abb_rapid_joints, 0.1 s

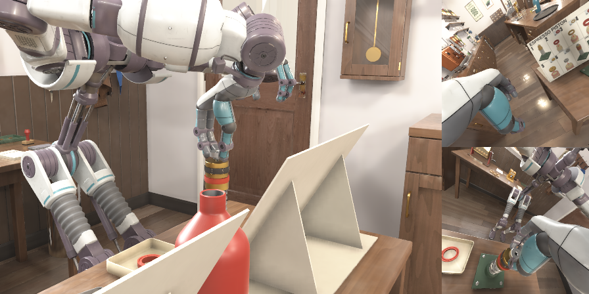R joints 137 45 -113 87 -45 98 59, 680 -249 213, 0 3 -100, -93 36 1, 21, tips 22 36 153, 34 77 154, 9 78 154. L joints 107 57 -59 138 63 -99 71, 585 169 298, 0 0 -100, -100 1 0, 60, tips 21 -18 154, 30 -98 155, 6 -98 154. Torso joints 384. Base. Camera 1177 -997 408, -53 82 -20, 84 55 1
T_ROB_R: MoveAbsJ [136.7,44.7,-112.7,87.2,-45.2,97.5,58.6], vmax, fine, tool0;
T_ROB_R: g_MoveTo 20.9;
T_ROB_R: Set_thumb [22.4,35.9,152.8];
T_ROB_R: Set_index [33.9,76.7,153.7];
T_ROB_R: Set_middle [9.1,77.9,154.0];
T_ROB_L: MoveAbsJ [107.0,56.9,-58.7,137.8,62.7,-99.1,70.8], vmax, fine, tool0;
T_ROB_L: g_MoveTo 59.7;
T_ROB_L: Set_thumb [21.4,-18.1,153.6];
T_ROB_L: Set_index [29.7,-98.5,154.7];
T_ROB_L: Set_middle [6.0,-98.0,154.3];
Set_torso [383.8];
Set_base [0.0,0.0,0.0];

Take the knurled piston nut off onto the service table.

T_ROB_R: MoveAbsJ [137.2,40.1,-113.6,88.4,-53.7,107.0,38.6], vmax, fine, tool0;
T_ROB_R: g_MoveTo 6.0;
T_ROB_R: Set_thumb [24.3,67.3,141.6];
T_ROB_R: Set_index [31.5,62.4,148.8];
T_ROB_R: Set_middle [8.4,63.2,147.2];
T_ROB_L: MoveAbsJ [106.9,57.0,-58.7,137.9,62.6,-98.9,70.9], vmax, fine, tool0;
T_ROB_L: Set_thumb [21.3,-17.8,153.6];
T_ROB_L: Set_index [29.7,-98.2,155.1];
T_ROB_L: Set_middle [6.0,-97.9,155.0];
Set_torso [384.8];
Set_base [-0.1,0.0,0.0];
